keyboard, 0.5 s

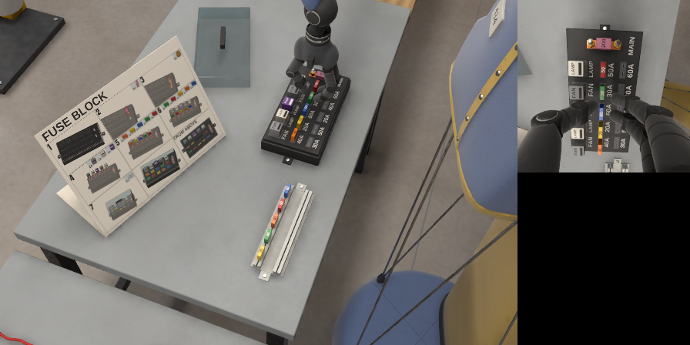R 141 1147 1085, 0 100 0, 93 0 -38, 21, tips 0 -22 176, 15 21 178, -15 21 178. Base. Camera 1251, 0 81 58, 100 0 0

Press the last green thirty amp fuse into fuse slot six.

> a37 f7 s124
